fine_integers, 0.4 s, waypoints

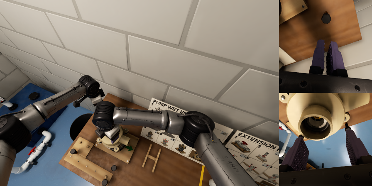R 398 137 281, -11 10 -99, -63 -78 -1, 68. L 602 232 209, 0 -1 -100, 89 46 -1, 9. Base. Camera 230 -1 876, 55 -1 -84, -2 -100 0
39798,13658,28055,-28956,10288,2187,6849,60180,23172,20912,-16256,-26880,95,880,0,0,0

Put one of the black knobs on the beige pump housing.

31446,13863,24543,-29756,8862,1138,4349,60137,23201,20898,-16278,-26875,117,940,-8,4,0
